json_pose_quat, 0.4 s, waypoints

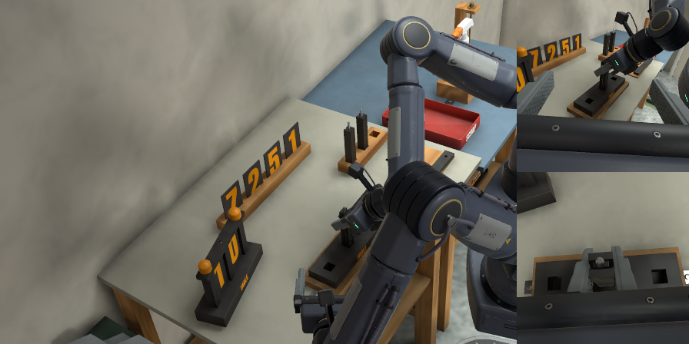R 450 73 103, 68 -18 -71, -25 -97 0, 19. L 373 334 240, 29 -95 -12, -96 -29 0, 110. Base. Camera 56 1143 1259, 36 -67 -65, -92 -37 -13
{"right": {"position": [0.450, 0.073, 0.103], "rotation": [0.049, 0.917, -0.116, 0.379], "gripper": 0.019}, "left": {"position": [0.373, 0.334, 0.240], "rotation": [0.393, 0.602, -0.446, 0.534], "gripper": 0.110}, "base": [0.000, 0.000, 0.000]}

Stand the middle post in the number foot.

{"right": {"position": [0.450, 0.073, 0.099], "rotation": [0.049, 0.916, -0.116, 0.380], "gripper": 0.042}}
